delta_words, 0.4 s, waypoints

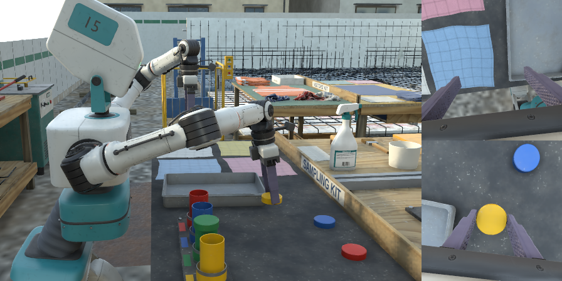R 184 484 1263, 17 98 2, 12 0 -99, 60. L -76 330 1621, 0 100 0, 12 0 -99, 128. Base. Camera 558, 0 24 97, 100 0 0

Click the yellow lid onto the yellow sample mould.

R left 48 up 61 near 139 tipaway 0 close 7 B500500500
